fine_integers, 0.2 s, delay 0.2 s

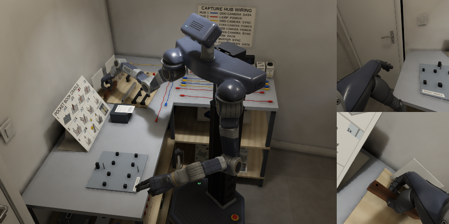R 233 -813 78, 1 -1 -100, 67 -75 1, 15, tips 15 32 124, 24 62 125, 7 62 125, -10 42 56, -22 41 51. L 502 173 172, 15 -57 -80, -95 15 -28, 96, tips 15 12 123, 23 -106 124, 6 -106 125, -10 -40 66, -21 -39 60. Base. Camera 925 1011 1260, -44 -67 -60, -82 57 -5
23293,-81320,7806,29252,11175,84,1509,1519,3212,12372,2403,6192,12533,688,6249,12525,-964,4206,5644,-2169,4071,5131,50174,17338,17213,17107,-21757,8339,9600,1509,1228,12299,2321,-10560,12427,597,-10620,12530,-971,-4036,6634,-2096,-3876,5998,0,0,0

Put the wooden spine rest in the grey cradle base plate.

25942,-73550,10771,28055,13724,-20,54,1633,4735,11932,2274,5419,12310,625,5444,12198,-977,4142,5649,-2102,3999,5201,50162,17368,17208,17103,-21747,8344,9600,1504,1200,12308,2260,-10567,12423,551,-10621,12530,-976,-4058,6622,-2140,-3897,6059,10,3,3
